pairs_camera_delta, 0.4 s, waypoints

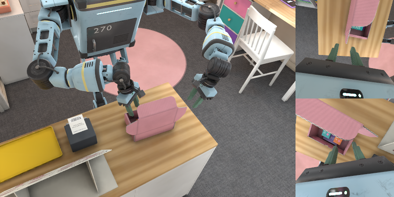R -61 48 1079, 20 71 67, -45 68 -58, 45. L 203 13 1077, -37 66 66, -37 -75 55, 37. Base. Camera 1034, 7 -64 -77

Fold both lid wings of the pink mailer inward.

R: position x=-35 y=+20 z=-65 rotation rx=+2.6 ry=-20.1 rz=-24.6 grip=-4 | L: position x=+0 y=+0 z=+0 rotation rx=+0.0 ry=+0.0 rz=-0.1 | base forward=+0 left=+0 turn_left=+0.0
